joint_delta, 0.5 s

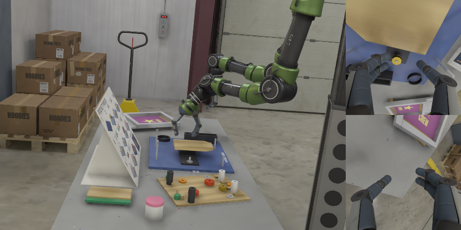R joints 24 7 91 0 -108 0, 522 -415 140, 46 -21 -86, 79 -35 51, 52, tips 0 -35 145, 12 34 146, -12 34 147. L joints -33 4 84 -39 -67 -106, 504 20 87, 9 -5 -99, 86 50 6, 57, tips 0 37 145, 12 -35 146, -12 -39 146. Torso joints 835. Base. Camera 102 1659 587, 26 -93 -24, -95 -29 8

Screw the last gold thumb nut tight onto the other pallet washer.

R500500500500500500501t500500500i500500500m500501500 L565457562468327829499t500500500i500499500m500501500 B500500500
